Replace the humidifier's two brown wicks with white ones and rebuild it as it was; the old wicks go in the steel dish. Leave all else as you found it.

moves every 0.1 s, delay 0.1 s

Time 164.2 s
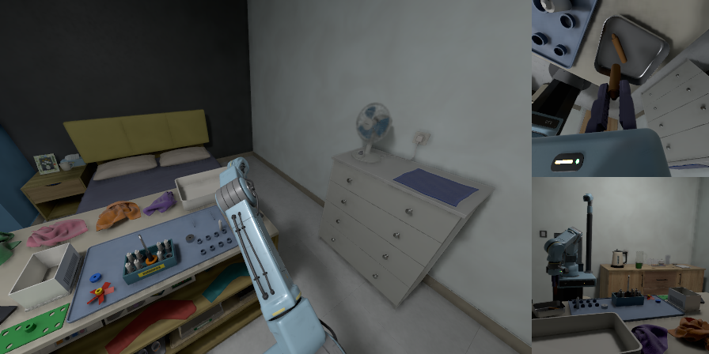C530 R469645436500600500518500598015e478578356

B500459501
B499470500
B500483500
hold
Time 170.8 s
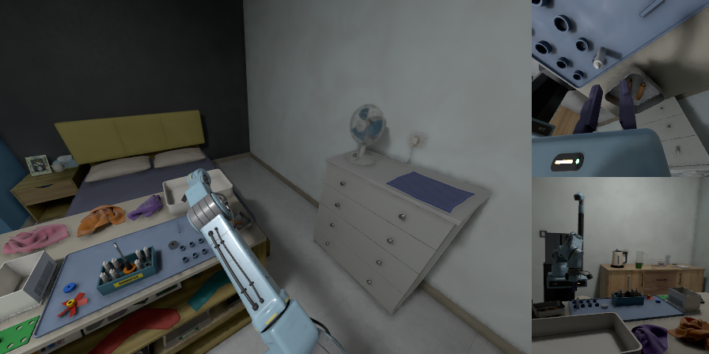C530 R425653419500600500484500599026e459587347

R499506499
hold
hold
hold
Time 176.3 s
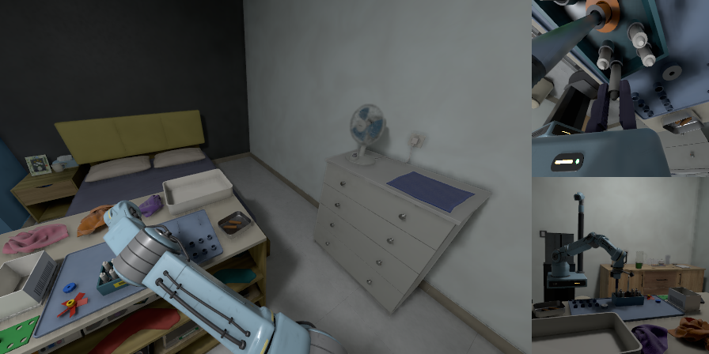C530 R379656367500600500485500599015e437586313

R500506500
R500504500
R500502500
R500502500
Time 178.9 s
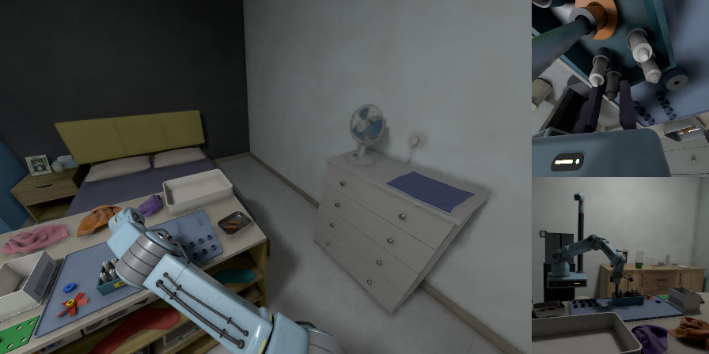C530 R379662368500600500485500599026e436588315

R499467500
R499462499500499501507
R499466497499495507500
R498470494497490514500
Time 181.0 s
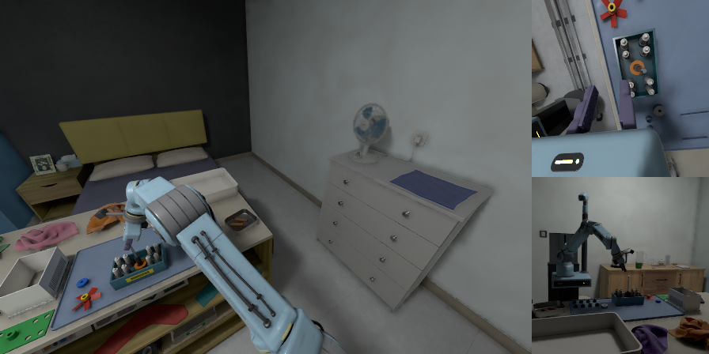C530 R377629361457587475450500587033e453562319

B500559500
B500562500
B500565501
B501566501
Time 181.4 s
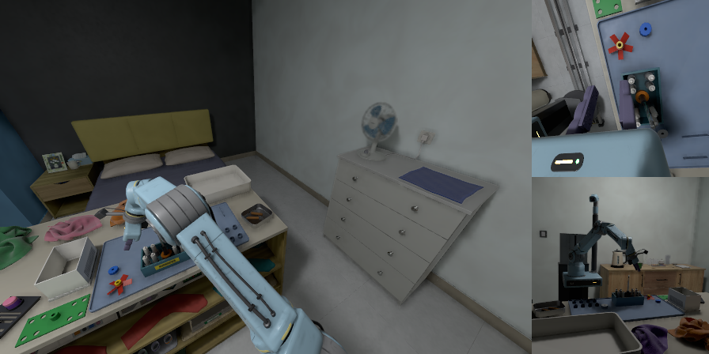C530 R377629361457587476450500587033e453562319

B501566501
B500563501
B500559501
B500553500
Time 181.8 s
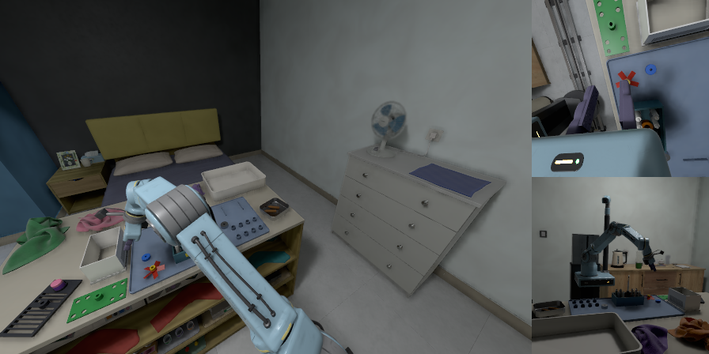C530 R377629361457587476450500587033e453562319

B500546500
B501538501
B501529501
B500520500
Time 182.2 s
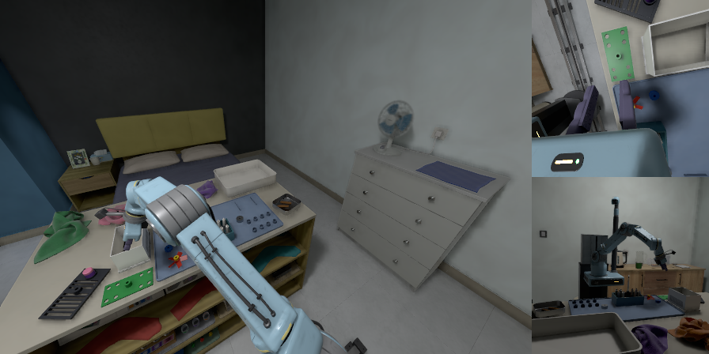C530 R377629361457587476450500587033e455562320

B500510500
hold
hold
hold
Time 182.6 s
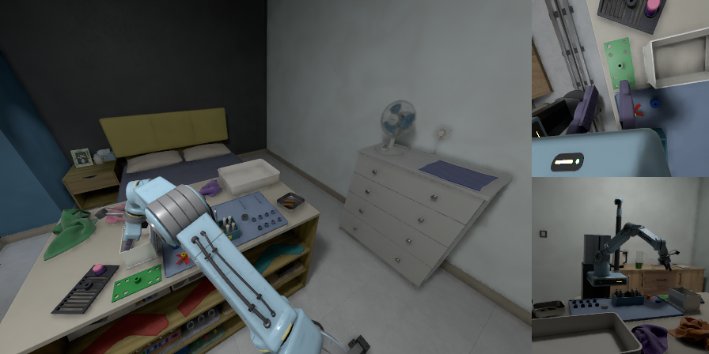C530 R377629361457587476450500587033e456562320

hold
R500501500
R501505501
R503512501
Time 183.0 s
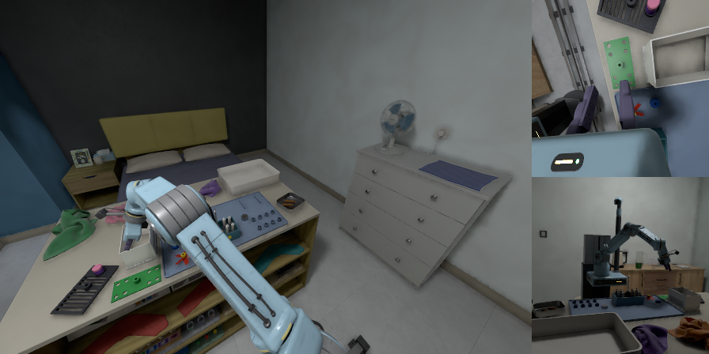C530 R377630361457587476450500587033e456562321

R505521502
R506529503
R506534503
R505535502
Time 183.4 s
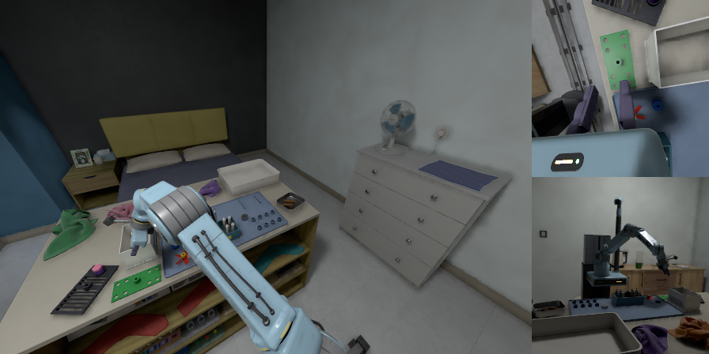C530 R379642362457587476450500587033e455565323

R501534500
R498535499
R494534496
R492533495500501500500
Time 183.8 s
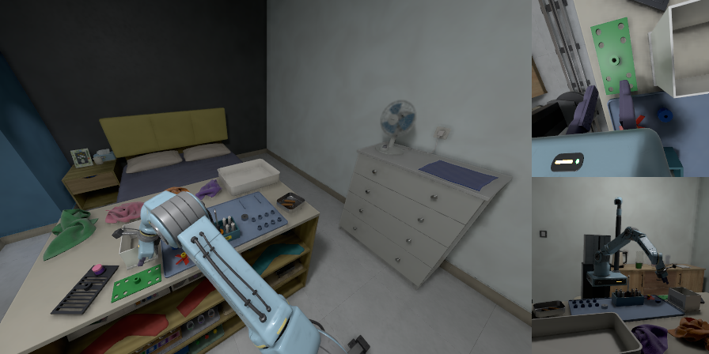C530 R378657362457587475450500587033e452572326

R489533493
R487531492
R487527493
R489523494
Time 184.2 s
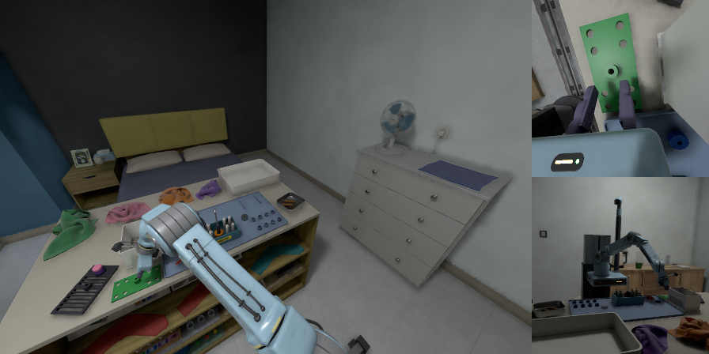C530 R373670359457587476451500587033e446581327

R492518495
R493514495
R496509495
R499506494
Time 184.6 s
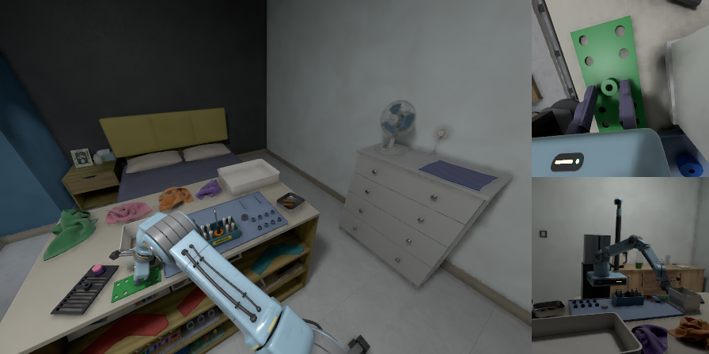C530 R370677357457587476451500587033e444586327

R501503496
hold
hold
R500499500500500500482
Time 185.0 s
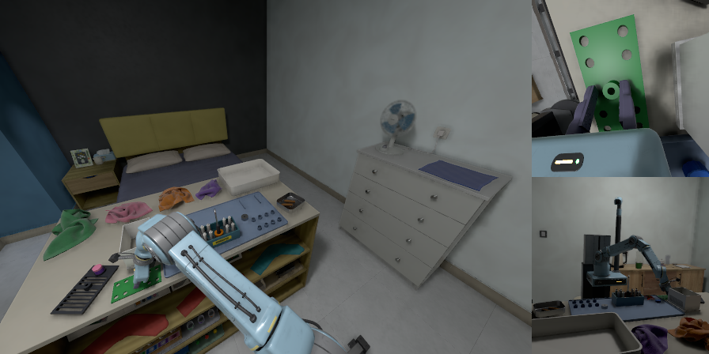C530 R370677356457587476451500587033e444586326

hold
R500500500
hold
hold
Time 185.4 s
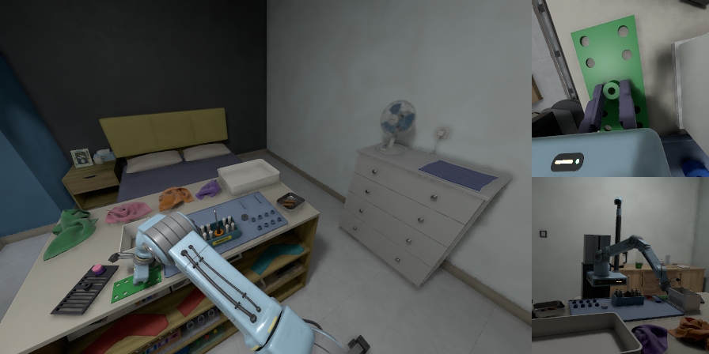C530 R370677356457587476451500587022e444585326

hold
R500500500500500500490
hold
R501501501
hold
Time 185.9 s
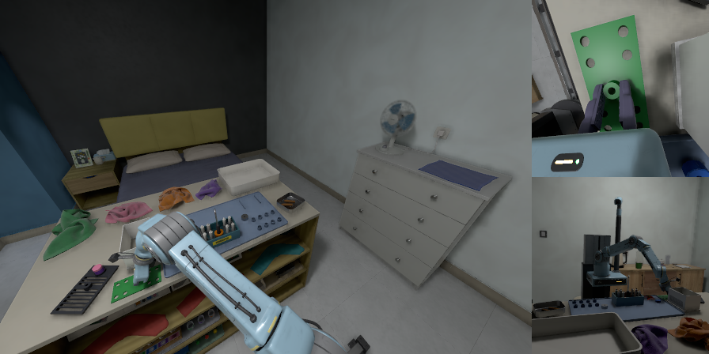C530 R370677356456587476451500587021e444585326

hold
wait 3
R500498500
R500495500
R500489500
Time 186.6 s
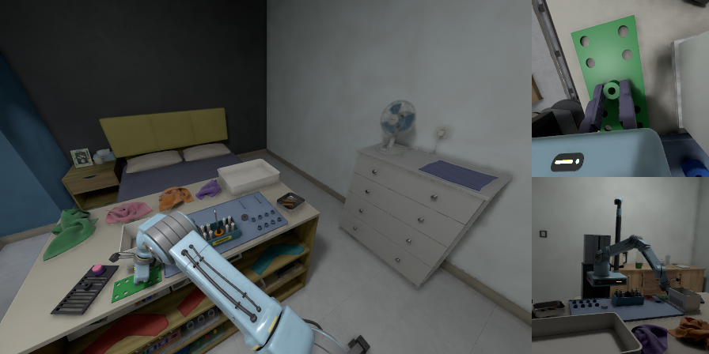C530 R371676356456587476451500587021e444585326

R501483500
R507475505
R515468511
R525465517
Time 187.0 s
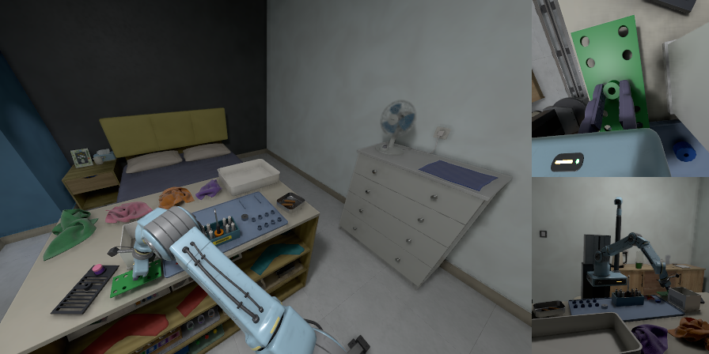C530 R374666358456587476451500587021e448578326

R531465521
R534467523
R535469524
R536469525
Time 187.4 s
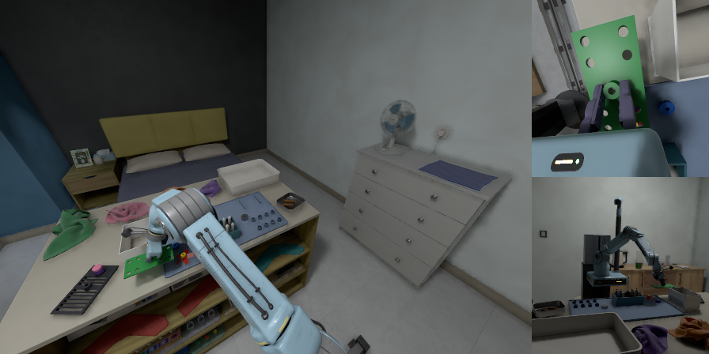C530 R388652368456587476451500587021e458566329

R537469525
R536471525
R536471525500501500500
R537472525
